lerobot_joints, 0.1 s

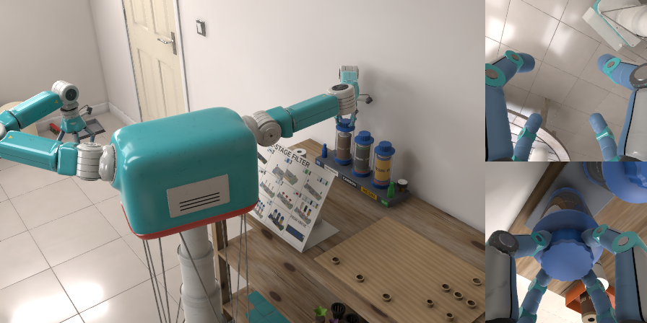R joints 2 95 -11 59 -81 85 52, 285 -767 231, 0 0 -100, -12 99 0, 41, tips 0 -27 122, 28 0 122, 0 27 122, -26 0 122. L joints 76 79 -53 125 -73 98 -31, 355 294 347, 0 0 -100, -9 -100 0, 80, tips 0 46 123, 47 0 123, 0 -47 123, -46 0 123. Torso joints 582. Base. Camera -1408 338 1259, 80 -30 -52, -38 -92 -5
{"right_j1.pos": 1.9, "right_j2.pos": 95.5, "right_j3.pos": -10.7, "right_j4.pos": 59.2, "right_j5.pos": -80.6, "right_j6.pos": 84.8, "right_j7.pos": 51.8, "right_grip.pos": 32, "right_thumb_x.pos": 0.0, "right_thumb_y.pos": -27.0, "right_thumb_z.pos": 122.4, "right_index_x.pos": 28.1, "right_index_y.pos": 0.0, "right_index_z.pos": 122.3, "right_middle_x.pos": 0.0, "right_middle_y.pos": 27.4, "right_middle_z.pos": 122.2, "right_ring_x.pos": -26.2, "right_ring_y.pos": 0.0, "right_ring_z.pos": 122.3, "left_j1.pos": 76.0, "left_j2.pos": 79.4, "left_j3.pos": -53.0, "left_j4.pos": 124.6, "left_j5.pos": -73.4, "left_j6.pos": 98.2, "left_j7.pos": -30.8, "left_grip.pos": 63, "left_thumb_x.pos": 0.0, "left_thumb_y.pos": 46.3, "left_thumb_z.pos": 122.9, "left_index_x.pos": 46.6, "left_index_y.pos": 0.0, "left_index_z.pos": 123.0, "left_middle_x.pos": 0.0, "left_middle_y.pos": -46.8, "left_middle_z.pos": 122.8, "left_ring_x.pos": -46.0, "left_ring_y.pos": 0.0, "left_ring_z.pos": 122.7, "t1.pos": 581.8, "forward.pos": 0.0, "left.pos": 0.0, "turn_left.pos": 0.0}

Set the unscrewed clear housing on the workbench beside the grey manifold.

{"right_j1.pos": 1.8, "right_j2.pos": 95.9, "right_j3.pos": -10.5, "right_j4.pos": 59.3, "right_j5.pos": -80.2, "right_j6.pos": 85.1, "right_j7.pos": 51.5, "right_grip.pos": 20, "right_thumb_x.pos": 0.0, "right_thumb_y.pos": -7.8, "right_thumb_z.pos": 114.2, "right_index_x.pos": 1.1, "right_index_y.pos": 0.0, "right_index_z.pos": 109.3, "right_middle_x.pos": 0.0, "right_middle_y.pos": 0.4, "right_middle_z.pos": 109.2, "right_ring_x.pos": -0.3, "right_ring_y.pos": 0.0, "right_ring_z.pos": 109.3, "left_j1.pos": 75.9, "left_j2.pos": 79.5, "left_j3.pos": -53.0, "left_j4.pos": 124.7, "left_j5.pos": -73.4, "left_j6.pos": 98.2, "left_j7.pos": -30.8, "left_grip.pos": 63, "left_thumb_x.pos": 0.0, "left_thumb_y.pos": 45.7, "left_thumb_z.pos": 122.9, "left_index_x.pos": 47.0, "left_index_y.pos": 0.0, "left_index_z.pos": 123.0, "left_middle_x.pos": 0.0, "left_middle_y.pos": -47.1, "left_middle_z.pos": 122.8, "left_ring_x.pos": -45.6, "left_ring_y.pos": 0.0, "left_ring_z.pos": 122.7, "t1.pos": 581.8, "forward.pos": 0.0, "left.pos": 0.0, "turn_left.pos": 0.0}
